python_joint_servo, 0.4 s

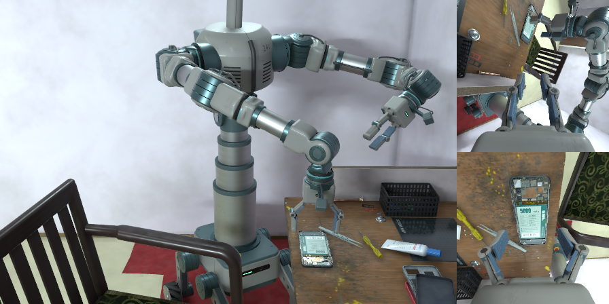R joints 99 8 -120 49 -68 72 66, 649 -111 811, -2 -2 -100, -50 -87 3, 90. L joints 75 50 -64 91 -59 67 -149, 554 139 972, 3 -81 -59, -2 -59 81, 30. Torso joints 292. Base. Camera 1551 -794 1475, -83 41 -38, 45 89 -2
right.servo_j([1.721, 0.147, -2.091, 0.851, -1.180, 1.265, 1.146])
right.gripper.move(0.090)
left.servo_j([1.315, 0.880, -1.117, 1.585, -1.031, 1.168, -2.602])
left.gripper.move(0.030)
torso.move(0.292)
base.move(0.000, 0.000, 0.000)

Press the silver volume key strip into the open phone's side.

right.servo_j([1.845, 0.162, -2.089, 0.888, -1.117, 1.355, 1.146])
left.servo_j([1.316, 0.879, -1.117, 1.584, -1.032, 1.169, -2.601])
